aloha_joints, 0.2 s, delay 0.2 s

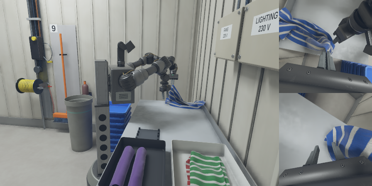R joints 112 -23 -118 71 -57 24 78, 511 145 69, 10 6 -99, 93 34 12, 42. L joints 114 25 -120 66 -66 56 26, 608 213 173, -18 -48 -86, -93 36 0, 3. Torso joints 625. Base. Camera -124 -1482 558, 21 94 -25, 98 -22 1
[1.982, 0.445, -2.098, 1.151, -1.159, 0.981, 0.454, 0.03, 1.960, -0.395, -2.065, 1.243, -0.996, 0.427, 1.361, 0.38, 0.625, 0.000, 0.000, 0.000]

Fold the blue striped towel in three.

[1.977, 0.446, -2.099, 1.140, -1.155, 0.997, 0.448, 0.04, 1.876, -0.412, -1.980, 1.152, -1.130, 0.339, 1.218, 0.38, 0.625, 0.000, 0.000, 0.000]
